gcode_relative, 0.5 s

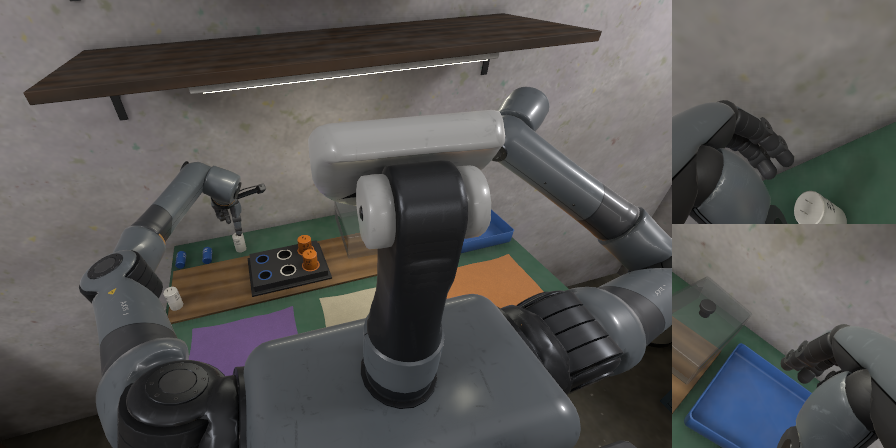R 499 -344 291, 0 0 -100, 100 0 0, 96, tips 17 -13 122, 29 106 124, 6 107 125, -18 107 121. L 768 194 98, 1 0 -100, -97 -26 -1, 53, tips 16 -12 124, 27 -82 125, 6 -82 124, -13 -40 66. Base. Camera -110 88 715, 78 -18 -61, -25 -97 -4

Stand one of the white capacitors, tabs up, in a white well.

T2 G91 G1 X0.0 Y0.3 Z-16.5 A0.0 B0.0 C0.0 S47.7
T2 M100 (thumb) 0.9 -3.3 0.0
T2 M100 (index) 0.1 2.2 0.0
T2 M100 (middle) 0.0 2.2 0.0
